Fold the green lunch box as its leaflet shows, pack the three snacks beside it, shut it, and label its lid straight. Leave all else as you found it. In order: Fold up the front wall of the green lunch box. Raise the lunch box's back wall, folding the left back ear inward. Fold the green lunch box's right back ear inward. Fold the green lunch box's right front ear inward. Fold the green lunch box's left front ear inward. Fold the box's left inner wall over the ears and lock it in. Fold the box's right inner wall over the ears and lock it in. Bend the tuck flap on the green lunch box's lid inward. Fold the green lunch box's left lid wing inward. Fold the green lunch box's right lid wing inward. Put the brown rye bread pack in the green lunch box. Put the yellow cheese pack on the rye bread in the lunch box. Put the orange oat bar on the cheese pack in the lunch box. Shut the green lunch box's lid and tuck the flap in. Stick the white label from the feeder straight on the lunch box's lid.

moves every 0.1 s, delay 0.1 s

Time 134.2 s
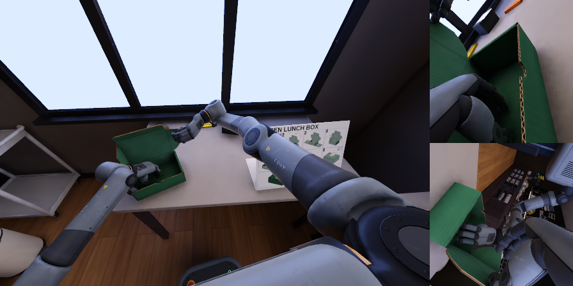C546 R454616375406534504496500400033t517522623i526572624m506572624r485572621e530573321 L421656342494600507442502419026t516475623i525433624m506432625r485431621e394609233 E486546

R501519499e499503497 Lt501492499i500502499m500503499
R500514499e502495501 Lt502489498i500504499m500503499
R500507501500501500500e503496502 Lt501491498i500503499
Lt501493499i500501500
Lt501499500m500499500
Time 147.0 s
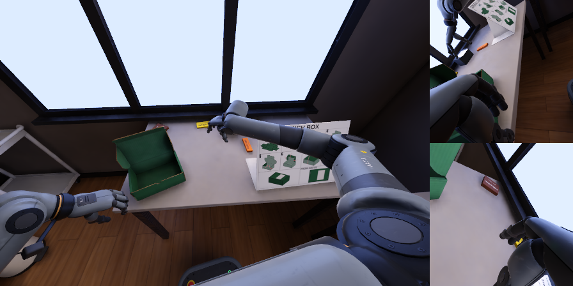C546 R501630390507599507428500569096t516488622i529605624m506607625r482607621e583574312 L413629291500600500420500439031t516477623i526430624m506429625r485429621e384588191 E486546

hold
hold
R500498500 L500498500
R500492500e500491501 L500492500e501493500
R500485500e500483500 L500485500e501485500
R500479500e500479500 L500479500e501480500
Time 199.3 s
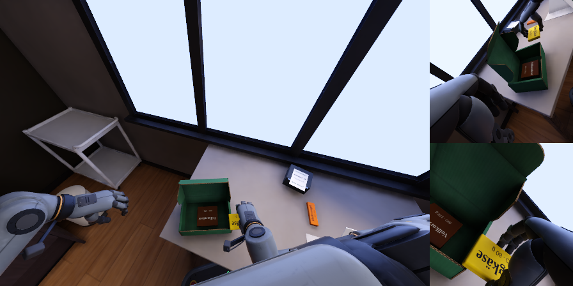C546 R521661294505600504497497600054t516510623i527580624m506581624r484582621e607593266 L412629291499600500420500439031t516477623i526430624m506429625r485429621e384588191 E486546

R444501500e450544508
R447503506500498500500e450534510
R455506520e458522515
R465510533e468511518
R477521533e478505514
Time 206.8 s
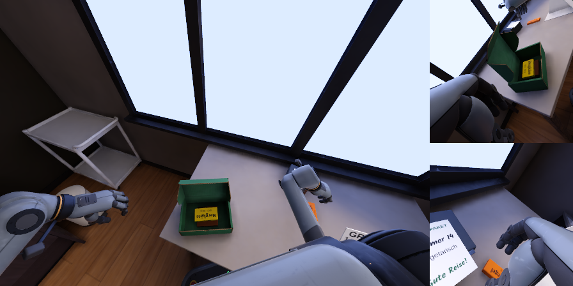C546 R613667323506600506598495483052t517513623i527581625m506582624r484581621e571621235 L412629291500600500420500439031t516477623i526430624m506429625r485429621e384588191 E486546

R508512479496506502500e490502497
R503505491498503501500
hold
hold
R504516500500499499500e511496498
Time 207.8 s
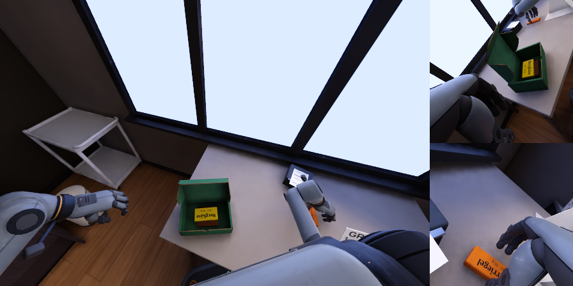C546 R619686311504600499596496474052t517513624i527581625m506581624r484581621e570621234 L412629291500600500420500439031t516477623i526430624m506429625r485429621e384588191 E486546

R500509500
R500507499
hold
hold
Rt501502500i500497500m500498500r500497500
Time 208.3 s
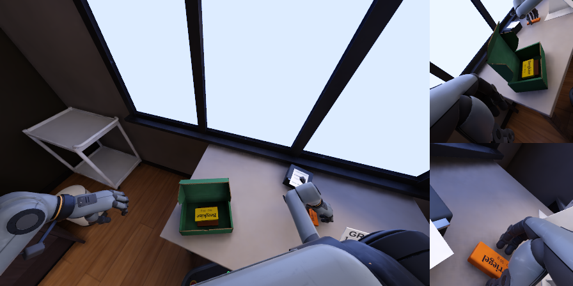C546 R620689312503600500597497474051t516513623i527581625m506581624r484581621e570622235 L413629291500600500420500439031t516477623i526430624m506429625r485429621e385588191 E486546

R499505499t502503500i500498500m500499500r501494500
Rt502507500i500496500m500498500
R501504499t501507500i500497500m500498500r500495500
R501503499t501509500i500496500m500497500
R501502499t501508500r500497500
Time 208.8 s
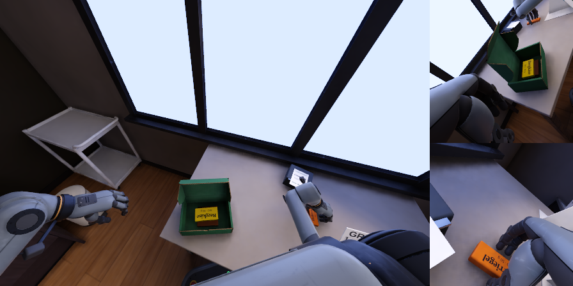C546 R620689312503600500597497474047t516515623i526577625m506579624r485575621e570622235 L413629291500600500420500439031t516477623i526430624m506429625r485429621e385588191 E486546

Rt501510500i500497500m500498500
R502501499t501506500m500498500r500497500
R502500499t501508499i500496499m500497500r500497500
R501499499t501505499m500497500r500496500
Rt501506499i500496500m500496500
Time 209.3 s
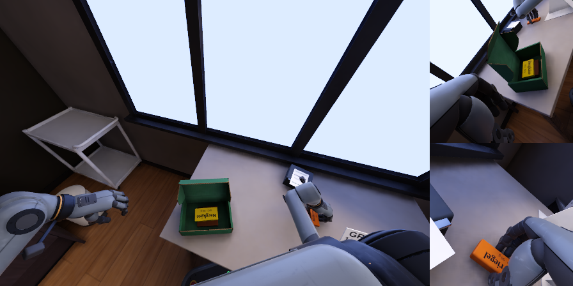C546 R620688312503600499596496474035t517523623i526573624m506575624r485571621e570622234 L413629291500600500420500439031t516477623i526430624m506429625r485429621e384588191 E486546

R500498500t501506499i500496500r500498499
Ri500495500r500498499
Rt500507499i500495499m500498500
Ri500495499m500498500r500499500
Rt500508499i500495499m500498500
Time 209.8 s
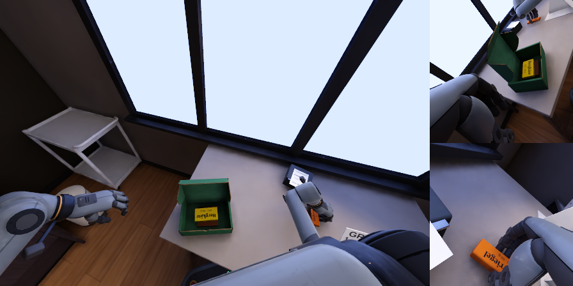C546 R620688312504600499596496474031t517524623i526571625m506571624r485569621e570622234 L413629291500600500420500439031t516477623i526430624m506429625r485429621e384588191 E486546

R500497500i500495499
R500481499m500498499
R498465499500499500500e504497491
R491460500500496500500e504496488
R482463499500492500500e501496485
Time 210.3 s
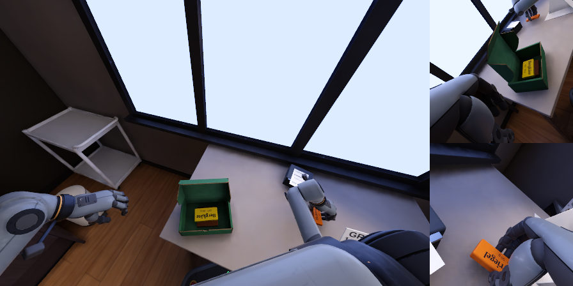C546 R619680311504600499597496474030t517525623i526571625m506571624r485570621e570621232 L412629291500600500420500439031t516477623i526430624m506429625r485429621e384588191 E486546

R466471500500484500500e498495479
R453480501500478500500e497492474
R446487500500475500500e498490473
R445490499500474500500e501489475
R447493497500474500500e504488476
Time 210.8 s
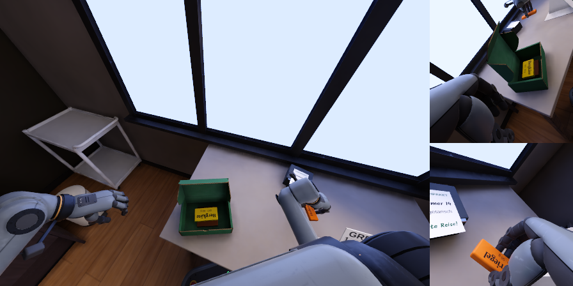C546 R599666312505600501600495507030t517525623i526571625m506571624r485570621e570617220 L412629291500600500420500439031t516477623i526430624m506429625r485429621e384588191 E486546

R448495494500474500500e506486478
R448496491500474500500e509484479
R449496489500474500500e511483481
R449497487500474501500e513483484
R450498485500474501500e515484487
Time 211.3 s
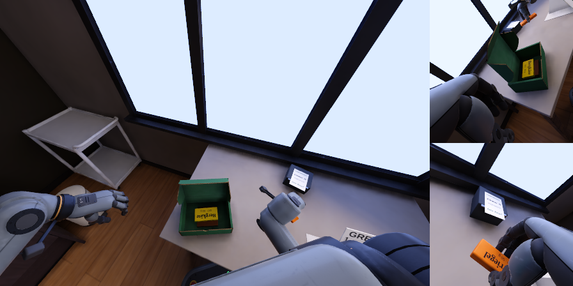C546 R570662308505600502585495553030t517525623i526571624m506571624r485570621e573610208 L412629291500600500420500439031t516477623i526430624m506429625r485429621e384588191 E486546

R451499483500474500500e515485490
R451500483500474500500e515487495
R449500483500474501500e514490500
R447500484499474501500e511496505
R446501486499476500500e505505510
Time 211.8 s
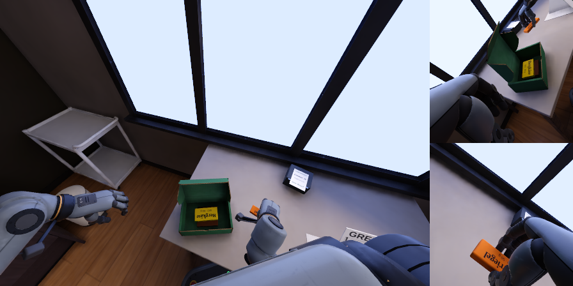C546 R542661299503600504549495587030t517525623i526571624m506571624r485570621e581602204 L412629291500600500420500439031t516477623i526430624m506429625r485429621e384588191 E486546

R445502489500478500500e499512514
R445502493500480500500e492517516
R446502496500483501500e485520518
R446503499499485501500e480522520
R448504503499486500500
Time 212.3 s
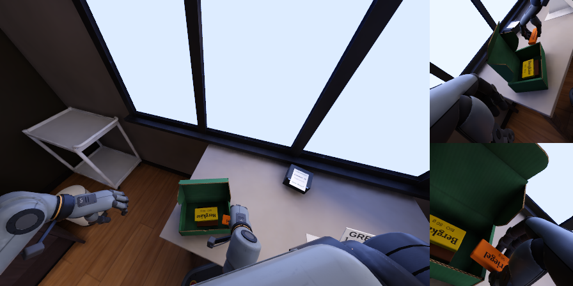C546 R512661293501600504512495599030t517525623i526571624m506571624r485570621e578609211 L412629291500600500420500439031t516477623i526430624m506429625r485429621e384588191 E486546

R453507513500489500500
R459511525500493501500
R469516532500496501500e474519533
R479521533e487515541
R490527522e497509532
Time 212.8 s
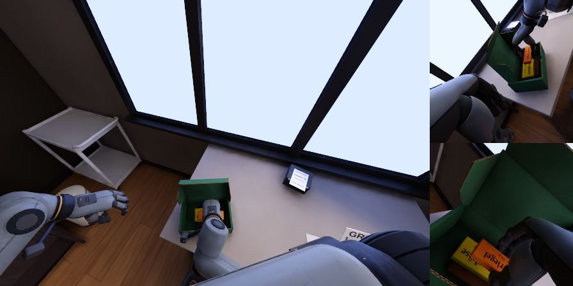C546 R488667303501600504495496600030t517525623i526571624m506571624r485570621e564621226 L413629291500600500420500439031t516477623i526430624m506429625r485429621e384588191 E486546

R498530509e501503514
R501525501e501500504
R501516499e501500502
R500508499
hold
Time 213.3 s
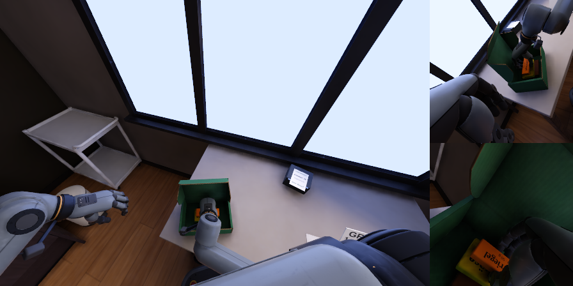C546 R485680308500600504495496600030t517525623i526571624m506571624r485570621e563624235 L412629291500600500420500439031t516477623i526430624m506429625r485429621e384588191 E486546

R501504500
hold
Rt501506499i500496499m500499500
R501503500t500502500i500499500r500499500
R501502500t500499500i500501500m500501500r500501500
R501501500t500498500i500501500m500501500r500502500
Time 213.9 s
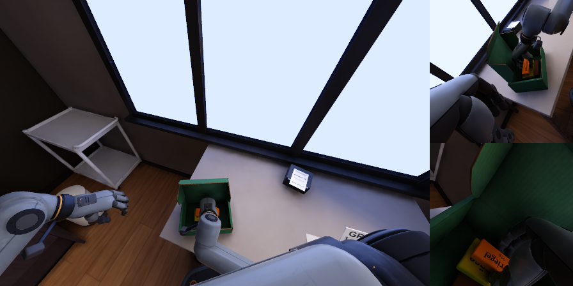C546 R485680309500600504494496600030t516524623i526571625m506571624r485570621e563624235 L412629291500600500420500439031t516477623i526430624m506429625r485429621e384588191 E486546

Rt500498500i500502500m500502500r500502500
R501500499t500497500i500502500m500503500r500503500
R501497499t500497500i500502500
R501487499t500493500i500504500m500504500r500505500
R500474499500501500500t500496500i500502500m500501500r500503500
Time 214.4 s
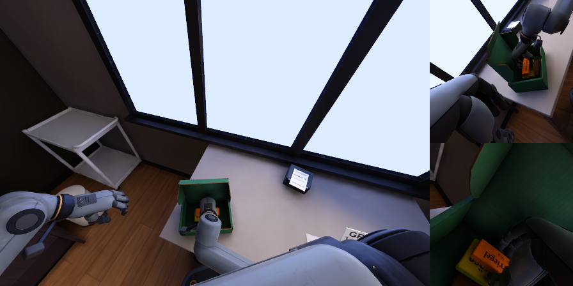C546 R486678308500600504494496600037t516521623i526574625m506575624r485574621e563624235 L412629291500600500420500439031t516477623i526430624m506429625r485429621e384588191 E486546

R500461497t501492500i501507500m500506500r499507500
R502456494t501489500i501510500m500510500r499510500
R502472495e500499498
R501491498
hold
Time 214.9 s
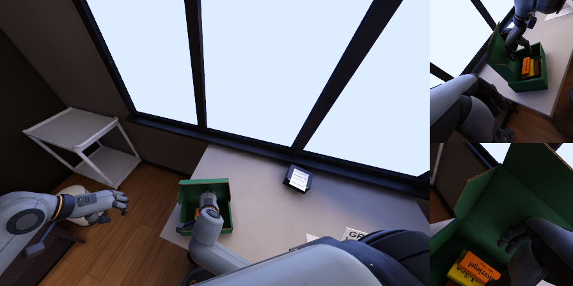C546 R486661307500600504495496600060t517509623i527585625m506585624r484585621e562623232 L413629291500600500420500439031t516477623i526430624m506429625r485429621e384588191 E486546

hold
hold
hold
B496500500
B484500500
R500499499 B468500500
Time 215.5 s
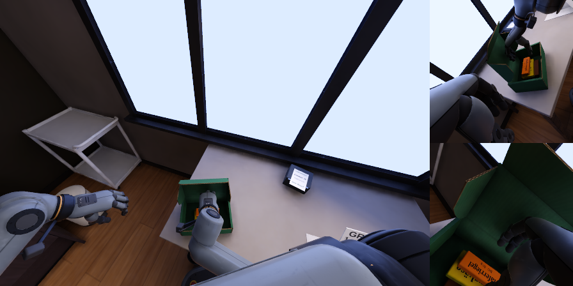C546 R486662306500600504495496600062t517507623i527586625m506586624r484586621e563623231 L413629291500600500420500439031t516477623i526430624m506429625r485429621e384588190 E486546

B456500500
B450500500
B450500500
B457500500
B471500500
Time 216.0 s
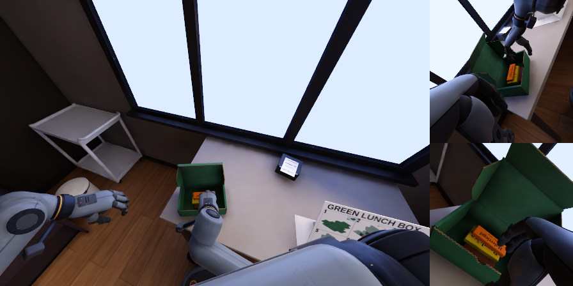C545 R486661307500600505495495600062t517507623i527586625m506586624r484586621e562623233 L412629291500600500420500439031t516477623i526430624m506429625r485429621e384588192 E486546

B487500500
hold
hold
hold
hold
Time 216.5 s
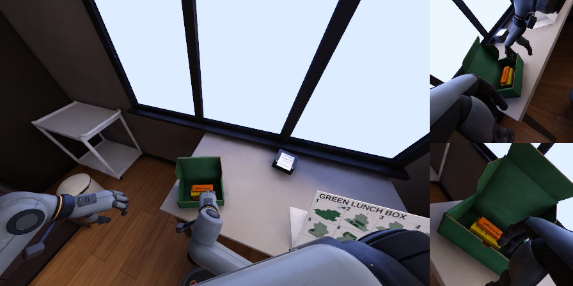C546 R486662306500600504495496600062t517507623i527586625m506586624r484586621e562623231 L413629291500600500420500439031t516477623i526430624m506429625r485429621e385588190 E486546

hold
R494476508498497500500t500498500i500502500m500503500r500503500e497504520
R487453518496494500500m500502500r500502500e491508542
R484444522496493500500t500496500i500504500m500504500r500504500e486507555
R484444521496493500500t500498500i500501500m500501500r500501500e483503560
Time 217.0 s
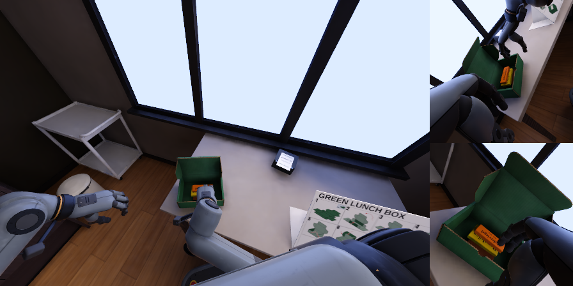C546 R483651311500600502491498600065t517506623i527587625m506588624r484588621e560625241 L412629291500600500420500439031t516477623i526430624m506429625r485429621e384588191 E486546

R484444520496493500500t500495500i500505500m500505500r500505500e481497565
R485445520496493500500t500498500i500501500m500502500r500502500e479490567
R485448526496493500500t500495500i500505500m500505500r500505500e479483566
R485455535496494500500t500498500i500501500m500501500r500501499e479477561
R486468544497496500500t500496500i500504500m500503500r500503499e486474554
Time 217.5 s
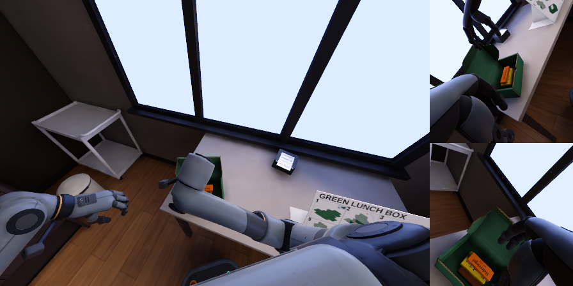C546 R475622323500600494478506597074t517502623i528591625m506592624r483592622e550621276 L412629291500600500420500439031t516477623i526430624m506429625r485429621e384588191 E486546

R488480550m500502500e493474544
R491490553500499501500r500502500e494478532
R492498555e493481524
R493502556
R493505553t500501500
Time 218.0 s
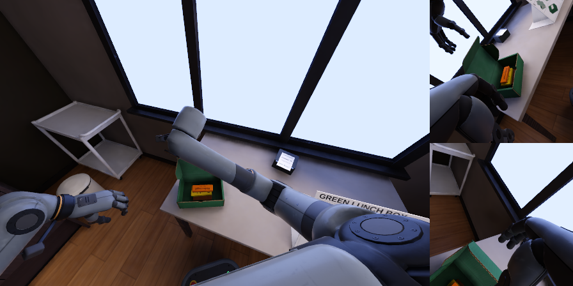C546 R469611350501600491474509596081t517498623i528595625m506595624r483595621e544608299 L412629291500600500420500439031t516477623i526430624m506429625r485429621e384588191 E486546

R495516536
R498527515t500502500i500498500m500499500r500499500
R500529496
R502526484t500503500i500498500m500497500r500497500
R502520478t500505501m500499500r500497500
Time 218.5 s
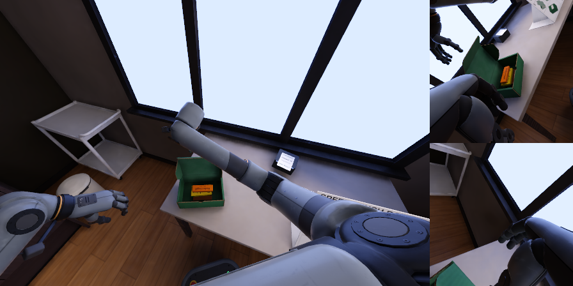C546 R467621365501600491474509596078t517499623i528594625m506595624r483595621e543606301 L413629291500600500420500439031t516477623i526430624m506429625r485429621e384588191 E486546

R502516475t500512501i500495501m500497500r500496500
R502515473t500502500i500496500m500497500r500497500
R502516473t500506500m500498500r500497500
R502516474t501512499i500493500m500495500
R502517475t501516499i499492500m500494500r500498500e510509486
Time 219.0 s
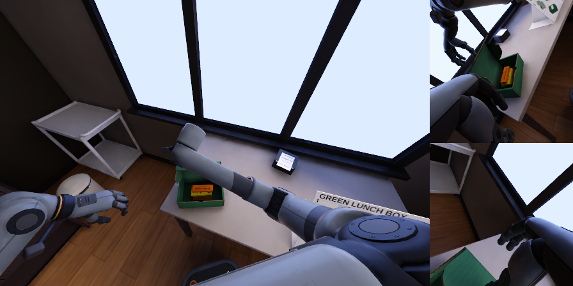C546 R467630351500600492474508596067t517507624i527589625m506591624r484590621e548613292 L413629291500600500420500439031t516477623i526430624m506429625r485429621e384588191 E486546

R502518475t500495500i500499500m500498500e511508486
R502519476t500488500i500504500
R501520478t500484500
R501522479501500499500t500489499
R501523481503500500500t500493499
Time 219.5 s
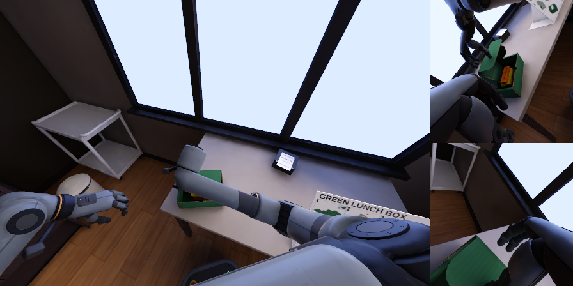C546 R468639338500600492474508596065t517506624i527588625m506588624r484588621e553618283 L412629291500600500420500439031t516477623i526430624m506429625r485429621e384588191 E486546

R501523484507500501500t500501500i500499500m500498500r500498500
R501521487511500500500t500507501r500495500
R501515493516500500500t500512501i500496500
R501512497517500501500
R502511499516500501500
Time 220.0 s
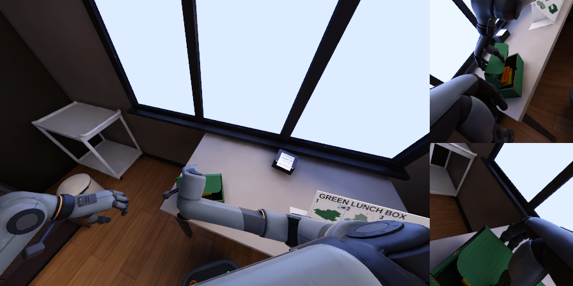C546 R468649330500600509474491596070t516502623i527589625m506587624r484584621e559621276 L412629291500600500420500439031t516477623i526430624m506429625r485429621e384588191 E486546

R502510500515500500500
R501510500514501500500t501507500i500496500m500498500r500498500e508499499
R501510499515501501500
R501511499517500501500i500494500m500497500r500498500
R502512498518500500500t501505500i500494500m500497500r500497500
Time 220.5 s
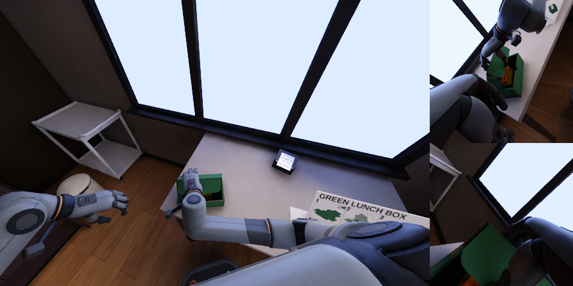C546 R469653330498593537475463590061t516509624i527588625m506585624r484582621e564621273 L412629291500600500420500439031t516477623i526430624m506429625r485429621e384588191 E486546

R501512498517500501500t501505500i500494500m500497500
R501508499511500501500t500506500m500497500r500497500
R501504501i500495500r500497500
Rt500506500i500494500m500497500
Rr500498500
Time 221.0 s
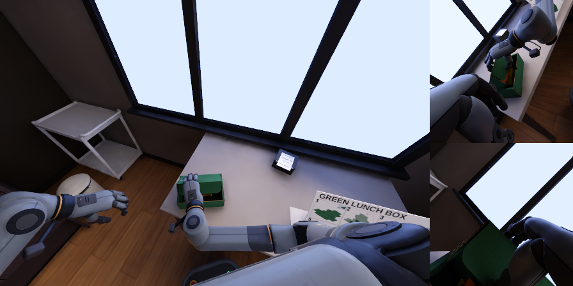C546 R469657328497582557476444579055t516512624i527585625m506582625r485579621e565621272 L412629291500600500420500439031t516477623i526430624m506429625r485429621e384588191 E486546

R501502501501500500500
R501509496507500500500
R502516490512499500500
R502518489508499500500
R501516492501500500500
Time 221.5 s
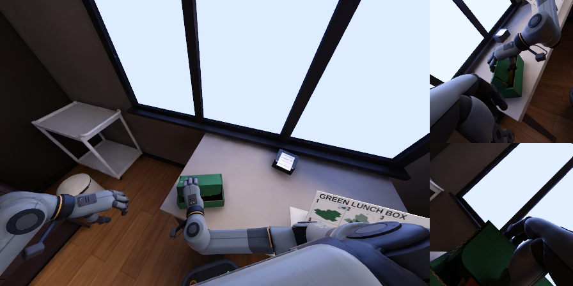C546 R469660326496576565475436573054t516512624i527584625m506581625r485577621e565621271 L413629291500600500420500439031t516477623i526430624m506429625r485429621e384588191 E486546

R501511494492500499500
R501506495486500499500
R501502497490500499500
Rt500505500i500493500m500497500r500498500
Rm500496500
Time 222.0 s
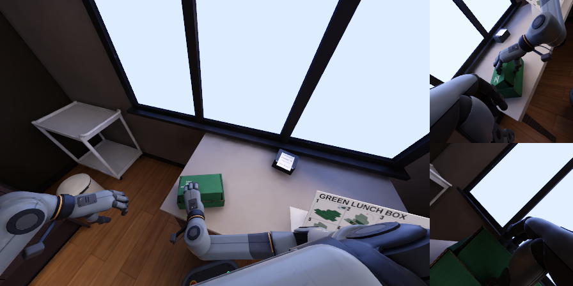C546 R470665322497583556475445580050t516515624i527583625m506580625r485577621e565622268 L412629291500600500420500439031t516477623i526430624m506429625r485429621e384588191 E486546

Rt500504500i500493500r500498500
Rm500497499
R501501500499500500500t500503499i500496499
R501501499497500500500t500501500i500499500m500499500e502499503
R501500498495500500500t500499500i500501500m500501500r500501500
